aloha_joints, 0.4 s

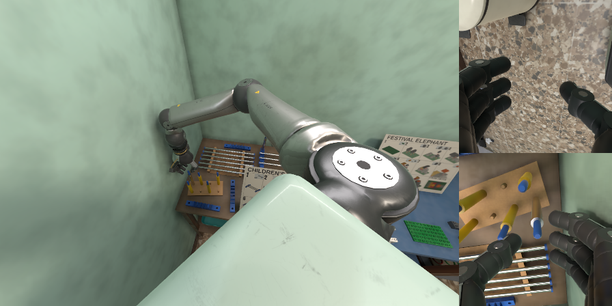R joints 82 28 -103 82 -71 -4 109, 561 -167 955, 0 1 -100, 82 57 1, 28, tips 0 -24 145, 23 22 147, 0 22 147, -23 21 147. L joints -7 12 -124 26 -12 -21 -107, -193 316 524, -32 25 -91, 50 -77 -39, 50, tips 0 34 145, 23 -33 147, 0 -33 147, -23 -33 147. Torso joints 895. Base. Head -41 52. Camera 109 -50 1615, 47 -41 -78, -66 -75 0
[-0.124, 0.212, -2.160, 0.459, -0.216, -0.375, -1.869, 0.40, 0.000, 0.034, 0.145, 0.023, -0.033, 0.147, 0.000, -0.033, 0.147, -0.023, -0.033, 0.147, 1.424, 0.495, -1.800, 1.423, -1.246, -0.075, 1.895, 0.22, 0.000, -0.024, 0.145, 0.023, 0.022, 0.147, 0.000, 0.022, 0.147, -0.023, 0.021, 0.147, 0.895, 0.000, 0.000, 0.000, -0.722, 0.901]

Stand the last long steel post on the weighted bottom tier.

[-0.125, 0.212, -2.159, 0.457, -0.216, -0.374, -1.869, 0.40, 0.000, 0.035, 0.145, 0.023, -0.033, 0.147, 0.000, -0.033, 0.147, -0.023, -0.033, 0.147, 1.372, 0.460, -1.848, 1.342, -1.166, -0.084, 1.855, 0.22, 0.000, -0.024, 0.145, 0.023, 0.022, 0.146, 0.000, 0.022, 0.146, -0.023, 0.021, 0.146, 0.895, 0.000, 0.000, 0.000, -0.721, 0.900]
